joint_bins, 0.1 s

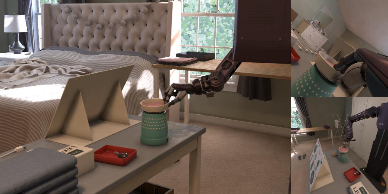R joints 17 76 -76 113 -81 -39 141, 399 -249 155, 58 22 -79, 73 28 62, 0, tips 12 34 104, 24 43 105, 5 46 106, -9 36 47, -18 36 43. Torso joints 789. Base. Camera -31 1165 516, 34 -91 -22, -94 -35 -1

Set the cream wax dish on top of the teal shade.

127 126 128 125 126 128 130 0 128 128 128 128 128 128 128 128 128 128 128 128 128 128 128 128 128 128 128
